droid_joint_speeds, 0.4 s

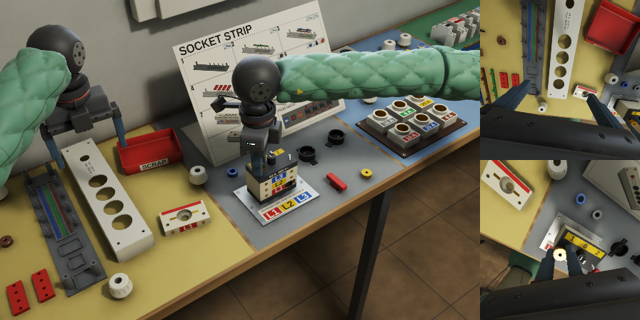R joints 103 27 -88 99 -78 95 -157, 756 3 110, 0 0 -100, 75 -66 0, 22. L joints 118 43 -104 83 109 -97 38, 869 306 201, 0 0 -100, 0 -100 0, 110. Torso joints 456. Camera 148 323 747, 68 -31 -67, -46 -89 -5

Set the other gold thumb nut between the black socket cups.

[0.07, 0.00, 0.04, -0.04, 0.07, 0.08, 0.13, 0.89, 0.00, 0.00, 0.00, 0.00, 0.00, 0.00, 0.00, 0.00, -0.001]
